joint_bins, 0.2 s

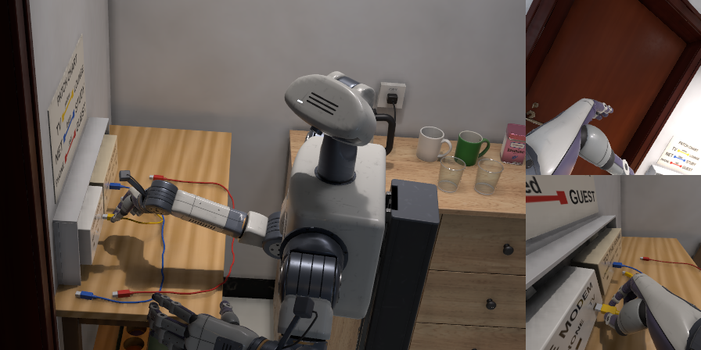R joints 11 15 -4 99 -22 -74 103, 603 -372 92, 63 8 -77, 10 -99 -2, 3, tips 15 34 124, 16 59 125, 7 45 63, -10 43 56, -22 42 51. L joints -1 39 92 135 114 -93 61, 249 392 535, 53 -82 -24, -84 -45 -32, 96, tips 15 12 123, 21 -106 124, 4 -106 125, -13 -107 122, -28 -104 102. Torso joints 790. Camera 80 1331 1421, 7 -83 -55, -99 -13 8

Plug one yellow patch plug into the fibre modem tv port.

130 127 128 125 128 129 128 1 128 128 128 128 128 128 128 128 128 128 128 128 128 128 128 128 128 128 128 128 128 128 255 128 128 128 128 128 128 128 128 128 128 128 128 128 128 128 128
